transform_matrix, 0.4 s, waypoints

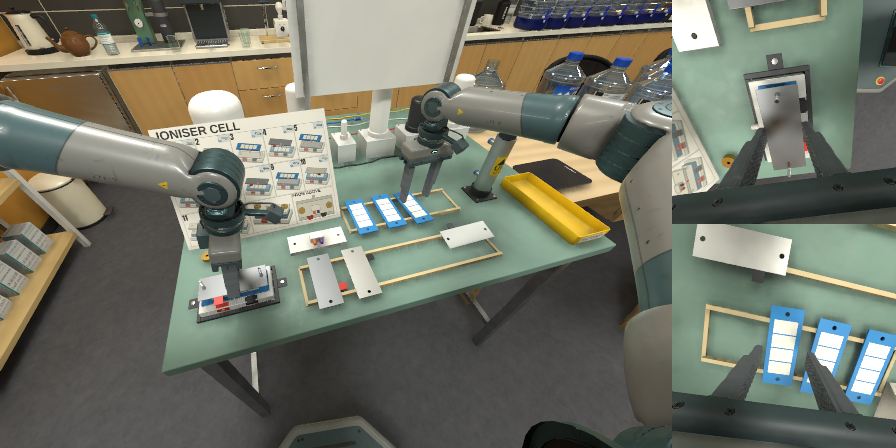R 689 -316 861, 0 1 -100, -22 98 1, 66. L 466 168 857, -2 18 -98, -99 -15 -1, 55. Base. Camera 137 -12 1335, 70 -9 -71, -13 -99 0
right matrix: -0.976 -0.217 0.001 0.689 -0.217 0.976 0.006 -0.316 -0.002 0.006 -1.000 0.861; gripper: 0.066
left matrix: 0.150 -0.988 -0.016 0.466 -0.972 -0.151 0.181 0.168 -0.181 -0.012 -0.983 0.857; gripper: 0.055
base: 0.000 0.000 0.000

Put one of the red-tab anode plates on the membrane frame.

left matrix: 0.152 -0.988 -0.019 0.466 -0.972 -0.153 0.181 0.168 -0.182 -0.009 -0.983 0.845; gripper: 0.044
